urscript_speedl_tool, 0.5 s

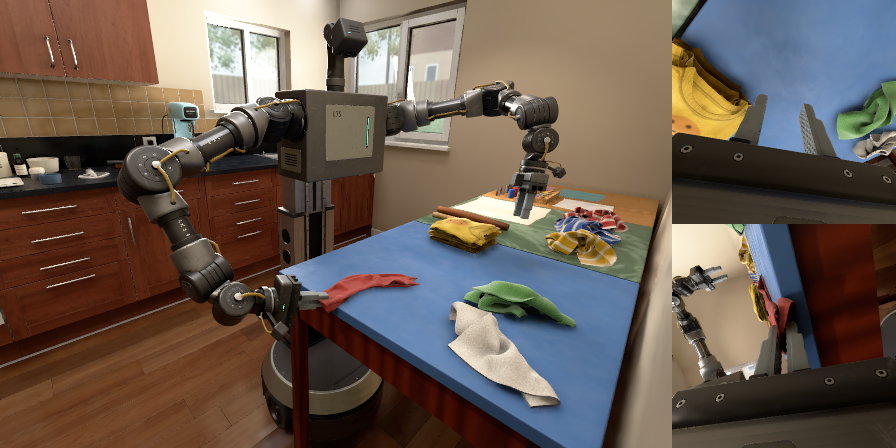R -26 417 650, 86 22 46, -19 98 -10, 8. L 553 265 886, -11 99 -13, -14 -14 -98, 39. Base. Camera 1266, 1 33 94, 100 -2 0

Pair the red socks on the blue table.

speedl(in_tool([0.000, -0.025, -0.003, -0.14, 0.00, 0.00]), a=5) # right
rq_move(244) # right
speedl(in_tool([0.000, 0.000, 0.000, 0.00, 0.00, 0.00]), a=5) # left
rq_move(165) # left
set_base([0.000, 0.000, 0.000])
